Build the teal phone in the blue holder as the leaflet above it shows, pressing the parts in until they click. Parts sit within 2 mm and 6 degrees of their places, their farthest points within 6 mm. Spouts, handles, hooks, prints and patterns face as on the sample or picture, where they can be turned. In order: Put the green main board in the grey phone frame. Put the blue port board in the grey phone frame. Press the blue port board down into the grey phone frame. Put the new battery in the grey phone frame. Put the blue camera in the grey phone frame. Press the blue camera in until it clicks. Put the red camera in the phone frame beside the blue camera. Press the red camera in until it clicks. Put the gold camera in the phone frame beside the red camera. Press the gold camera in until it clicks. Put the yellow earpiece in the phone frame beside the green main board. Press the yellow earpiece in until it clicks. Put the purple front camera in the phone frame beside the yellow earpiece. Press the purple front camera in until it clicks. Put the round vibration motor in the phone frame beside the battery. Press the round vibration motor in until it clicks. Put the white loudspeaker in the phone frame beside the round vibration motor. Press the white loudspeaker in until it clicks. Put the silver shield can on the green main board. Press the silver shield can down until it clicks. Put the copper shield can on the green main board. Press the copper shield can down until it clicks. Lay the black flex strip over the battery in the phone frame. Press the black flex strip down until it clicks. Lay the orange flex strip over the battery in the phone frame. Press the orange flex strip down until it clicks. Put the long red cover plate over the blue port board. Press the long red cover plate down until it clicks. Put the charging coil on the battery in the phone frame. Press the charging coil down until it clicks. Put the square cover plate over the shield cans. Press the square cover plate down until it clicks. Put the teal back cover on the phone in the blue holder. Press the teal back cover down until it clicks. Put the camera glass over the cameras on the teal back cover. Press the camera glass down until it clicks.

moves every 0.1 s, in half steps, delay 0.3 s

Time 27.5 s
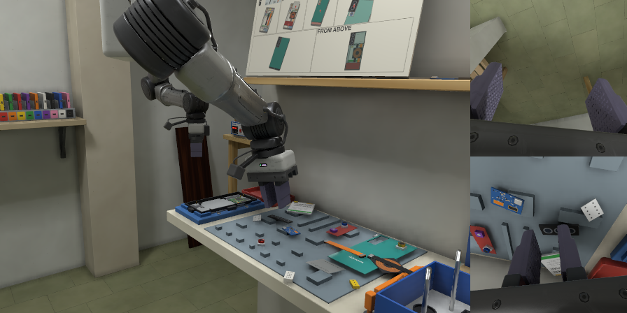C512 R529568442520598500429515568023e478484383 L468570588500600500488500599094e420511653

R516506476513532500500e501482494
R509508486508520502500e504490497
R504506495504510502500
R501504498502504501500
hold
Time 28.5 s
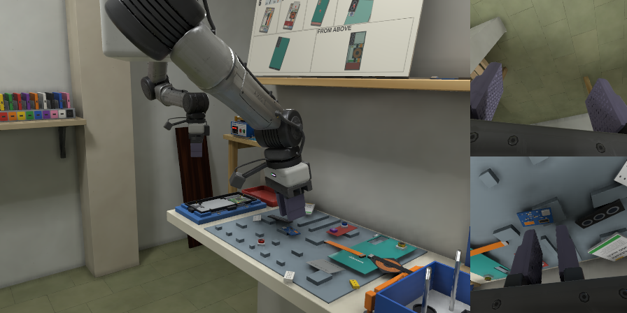C512 R534571434520598508461500592020e478480381 L469570588500600500488500599094e420511653

R500512500
hold
hold
R500500500500500500497
hold
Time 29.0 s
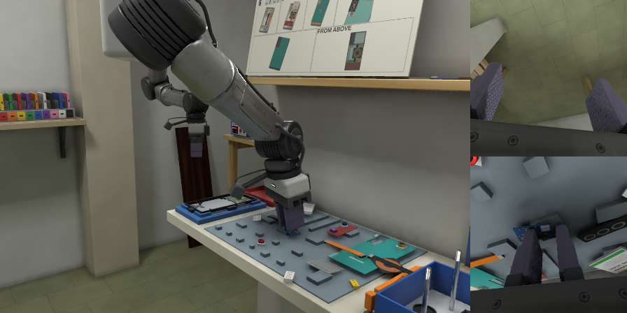C512 R533576434519598509460499591020e478483382 L468570588500600500488500599094e420511653

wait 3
R500500500500500500497
hold
R500500500500500500497
hold
R500500500500500500497
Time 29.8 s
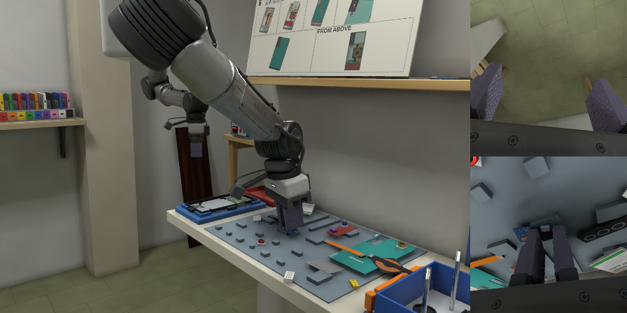C512 R533576434519598509460499591013e478483383 L468570588500600500488500599094e420511653

hold
hold
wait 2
R496480503
R486464507500498500500
R458468520499494502500
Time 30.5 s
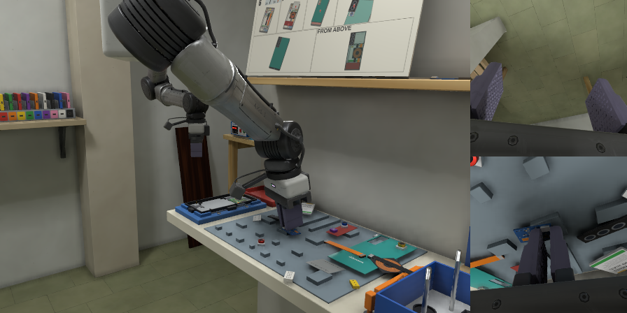C512 R533576434519598509460499591008e478483383 L468570588500600500488500599094e420511653

R429482538499490502500
R413494548499488502500
R411500549499488502500
R412500547499488502500
R409500548499488502500
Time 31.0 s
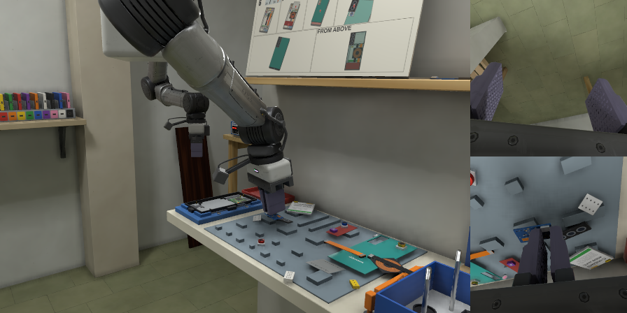C512 R520569441517598509454500589008e475478380 L468570588500600500488500599094e420511653

R410500551499488502500
R413502548499488502500
R427504538499490502500
R441506532499492502500
R461514522500494500500
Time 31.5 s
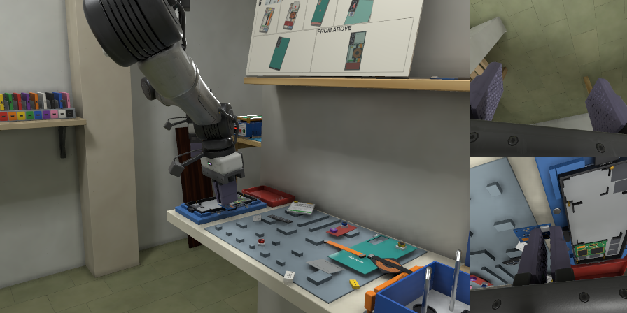C512 R495569455515598510444500583008e469484381 L468570588500600500488500599094e420511653

R479520512500496500500
R491514505
hold
hold
hold
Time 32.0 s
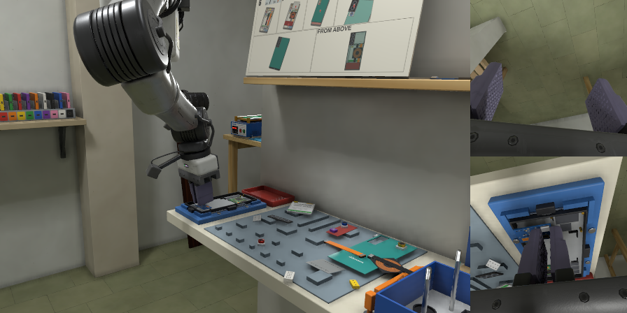C512 R485573460514598510440500580008e465490383 L468570588500600500488500599094e420511653

hold
R500504500503502499500
R498506499
R498506499503500499500
R500506500
hold
R500502500500500500505
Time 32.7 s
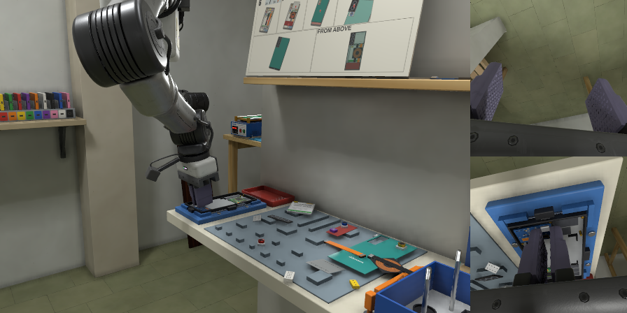C512 R485574460515598512440499580008e465490383 L468570588500600500488500599094e420511653

hold
hold
hold
R500498500
R500488500
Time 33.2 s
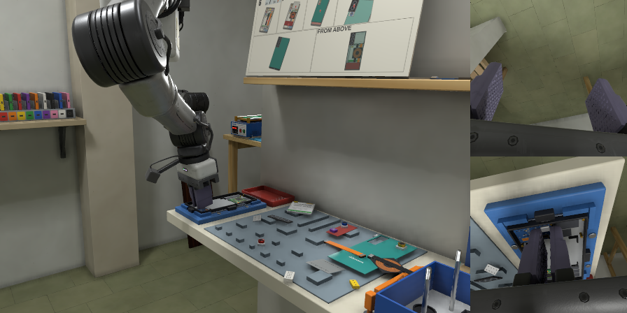C512 R485574460515598512440499580013e465490383 L468570588500600500488500599094e420511653

R500480500
R500484500
hold
hold
hold
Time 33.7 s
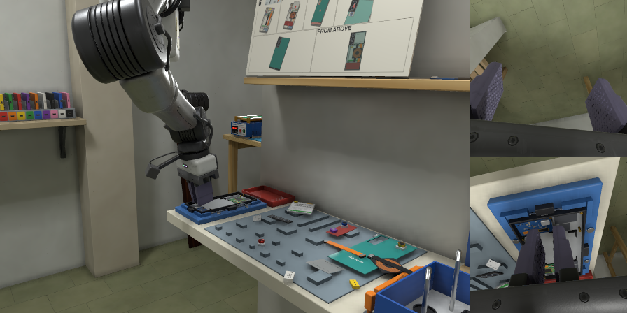C512 R485571460515598512440499580013e465488383 L468570588500600500488500599094e420511653

R511498496496500503497
R519498493495500506500
R520504494495500506500
R512514497
R504516497497500501500
R498514499497500501497
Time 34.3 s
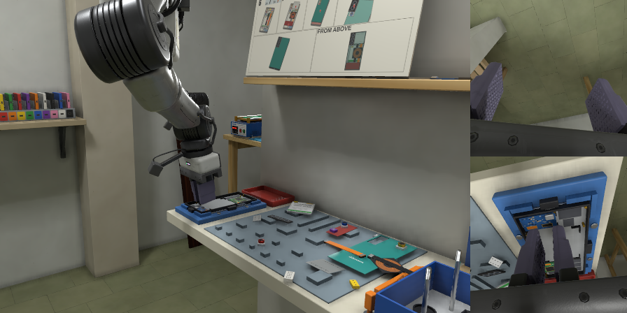C512 R488571459512599510440499580013e467489383 L469570588500600500488500599094e420511653

R500512500500500500500
R502510501500500500497
hold
R501504503
R505504504
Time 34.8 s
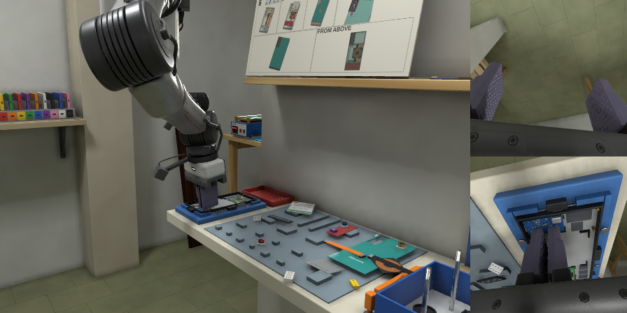C512 R489575458511599508440500580001e467491384 L468570588500600500488500599094e420511653

hold
R506504505
R505502504
R503488504
R501476503
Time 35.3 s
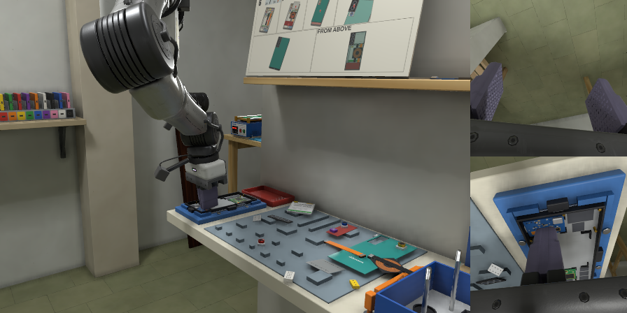C512 R489575459510599507440500580000e467492384 L468570588500600500489500599094e420511653

R500480500
hold
hold
hold
R516490499500494500500
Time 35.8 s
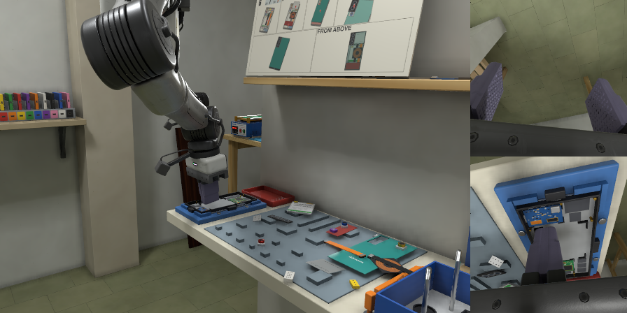C512 R490571459511599508440500580000e468490384 L468570588500600500488500599094e420511653

R535482496497488501540
R565486493495480502540
R589498493494470504540
R601502492493466506540
R604504491493466506540
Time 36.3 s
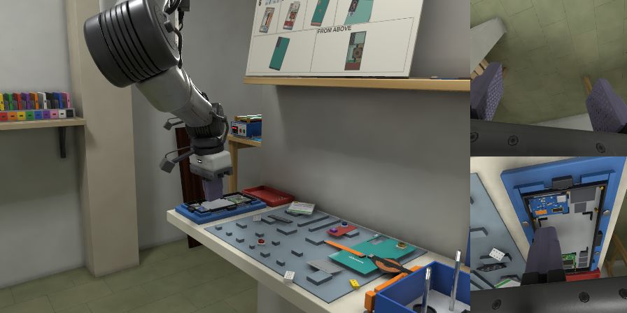C512 R495569459510599507435501576000e472489384 L468570588500600500489500599094e420511653

R604504491494466504540
R601504492494466504540
R594504493493468506539
R583504493496472505500
R560506495496478503500
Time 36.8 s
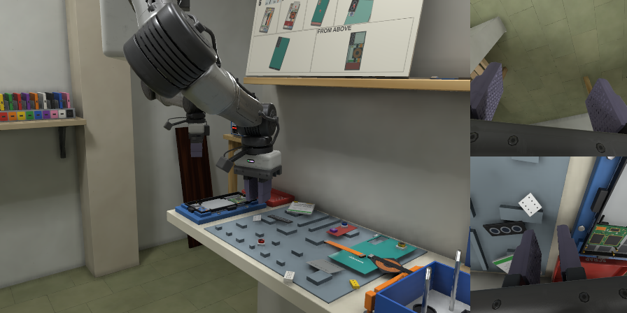C512 R523570456503600503415501552031e485494390 L468570588500600500489500599094e420511653

R539506496497486501500e526504515
R519504498497494501500
R507502499500498500500
hold
hold
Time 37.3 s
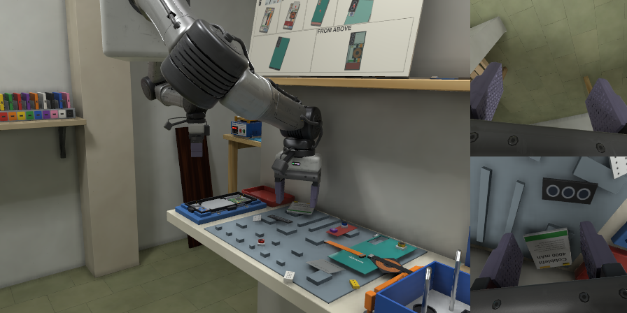C512 R540571455500600500406500533066e494496395 L468570588500600500488500599094e420511653

R498512499498500499500
R498522499
R497524501
R497520501
R500512500
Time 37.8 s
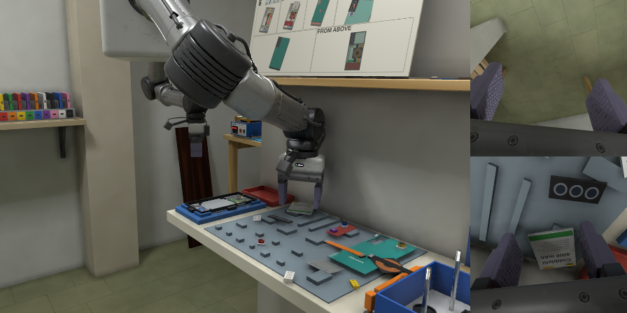C512 R540573455500600499406500533066e493498395 L469570588500600500488500599094e420511653

hold
hold
R500500500500500500497
hold
hold
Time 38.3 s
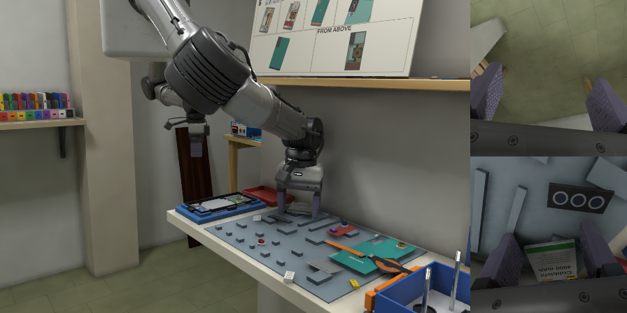C512 R540577455500600499406500533066e493499396 L468570588500600500488500599094e420511653

hold
R500500500500500500497
hold
R500500500500500500497
hold
R500500500500500500497
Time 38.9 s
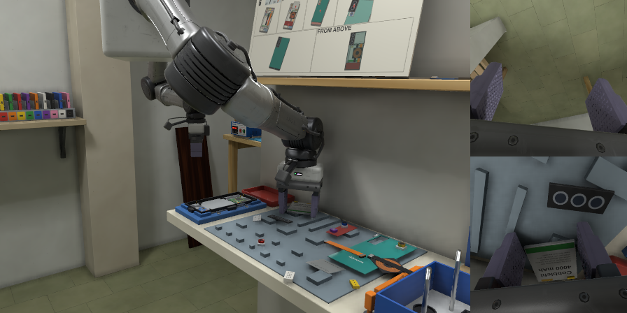C512 R540577455500600499406500533060e493499396 L468570588500600500488500599094e420511653

hold
R500500500500500500497
R500500500500500500497
R500500500500500500497
hold
R500500500500500500497
R498498499
R493484497
R481470489500502500500
R453476473500504500500
R425488458500506500500
R410496451500506500500
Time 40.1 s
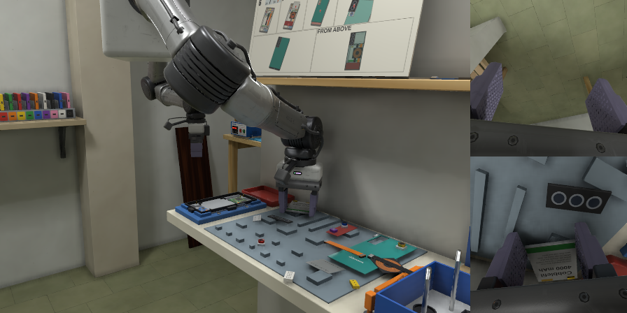C512 R539574454500600499406500533056e492497394 L468570588500600500488500599094e420511653

R409500453500508500500
R409500453500508500500
R409500453500508500500
R407500454502508501500
R405500462502512501500
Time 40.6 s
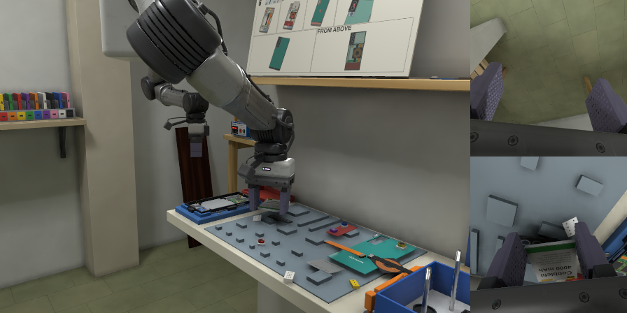C512 R518572443500600499408501539056e479483383 L468570588500600500488500599094e420511653

R403500476500518500500
R400500491500524500500
R397500503499528502500
R401500513499532502500
R424500535500536500500
